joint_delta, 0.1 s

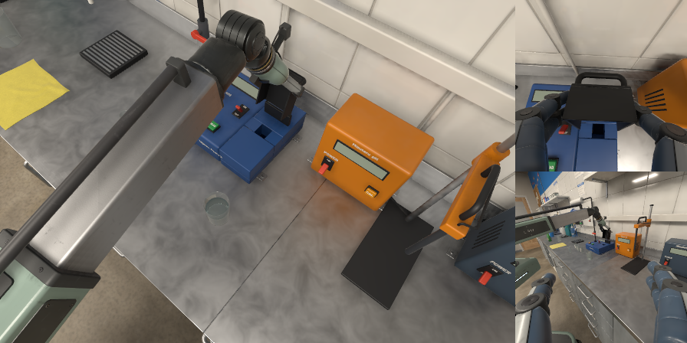R joints 13 95 147 80 -108 3, 580 -54 305, -9 98 -19, 100 8 -2, 126, tips 0 -75 146, 12 74 147, -12 74 147. L joints 51 98 264 4 -64 83, 571 795 202, 40 40 -82, 71 -71 0, 75, tips 0 45 145, 12 -47 147, -12 -47 146. Torso joints 674. Camera 442 288 721, 9 48 -87, 99 -10 4

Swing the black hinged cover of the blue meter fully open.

L499500499502505499501t500502500i500498500m500499500
